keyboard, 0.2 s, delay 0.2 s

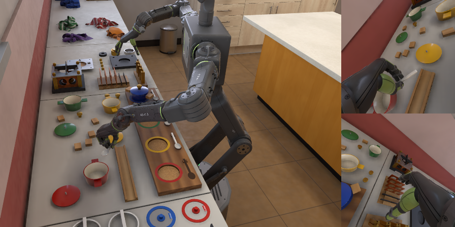R -218 709 1652, 1 100 0, -100 1 -9, 96, tips 15 -12 123, 21 106 124, 4 106 125, -13 107 122, -28 104 102. L -223 847 993, 1 100 0, 93 -1 -37, 5, tips 15 -35 124, 24 -55 126, 6 -55 126, -10 -42 56, -22 -42 51. Base. Camera 936, 2 56 83, 100 -4 0

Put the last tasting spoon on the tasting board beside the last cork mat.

L> x5 middle 1 1 -1 ring 0 -1 -1 B -14 -10 6.8
